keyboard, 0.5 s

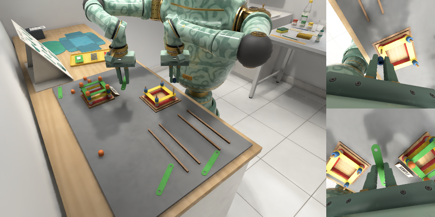R -173 422 714, 0 100 0, -100 0 -2, 17. L 39 425 721, 0 100 0, -100 0 3, 15. Base. Camera 550, -1 63 78, 100 2 0

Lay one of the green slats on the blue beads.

R> x7 L> a2 f31 s1 x6
